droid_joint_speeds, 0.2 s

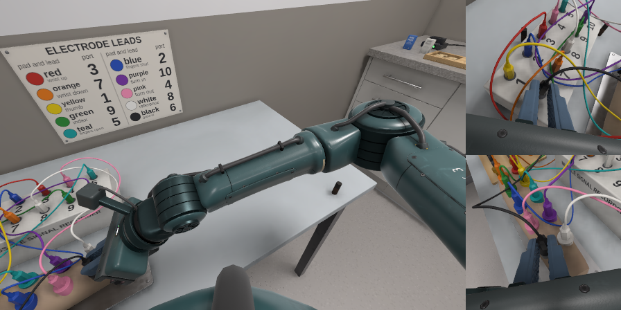R joints 86 1 -102 109 66 -30 20, 252 232 117, -13 77 -62, 99 17 1, 13. L joints 142 132 -120 103 105 -84 -60, 315 505 116, 59 -49 -64, -64 -77 0, 13. Torso joints 329. Base. Head 0 42. Camera 112 -1 483, 74 0 -67, 0 -100 0

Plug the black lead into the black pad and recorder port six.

[0.01, 0.02, 0.00, 0.02, 0.00, 0.00, 0.00, 1.00, 0.00, 0.00, 0.01, 0.01, 0.00, 0.00, 0.01, 1.00, 0.000, 0.000, 0.000, 0.00, 0.00, 0.00]
